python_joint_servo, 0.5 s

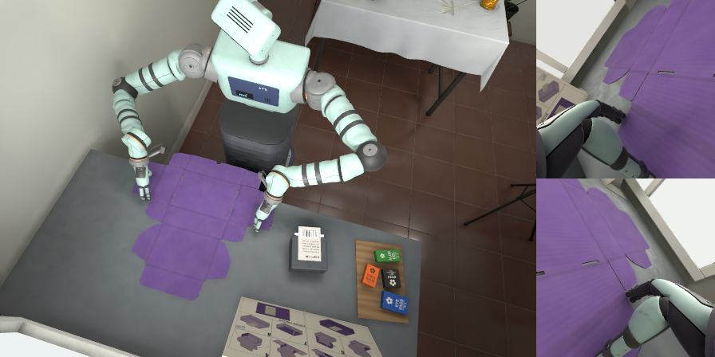R joints 36 66 -21 116 79 -88 54, 520 -293 816, -6 -7 -100, 96 26 -8, 81, tips 13 -10 103, 18 89 104, 4 89 105. L joints 98 66 -96 120 69 -67 94, 515 154 815, -6 7 -100, -96 26 8, 81, tips 13 10 103, 18 -89 104, 3 -90 105. Torso joints 160. Base. Camera 868 210 1863, -44 -7 -90, -27 96 6
right.servo_j([0.637, 1.144, -0.362, 2.027, 1.376, -1.540, 0.945])
right.gripper.move(0.081)
right.move_thumb(0.013, -0.010, 0.103)
right.move_index(0.018, 0.089, 0.104)
right.move_middle(0.004, 0.089, 0.105)
left.servo_j([1.711, 1.155, -1.682, 2.098, 1.203, -1.162, 1.646])
left.gripper.move(0.081)
left.move_thumb(0.013, 0.010, 0.103)
left.move_index(0.018, -0.089, 0.104)
left.move_middle(0.003, -0.090, 0.105)
torso.move(0.160)
base.move(0.000, 0.000, 0.000)

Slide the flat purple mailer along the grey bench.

right.servo_j([0.650, 1.134, -0.394, 2.109, 1.373, -1.600, 1.054])
right.move_middle(0.004, 0.089, 0.106)
left.servo_j([1.696, 1.256, -1.687, 2.197, 1.184, -1.162, 1.642])
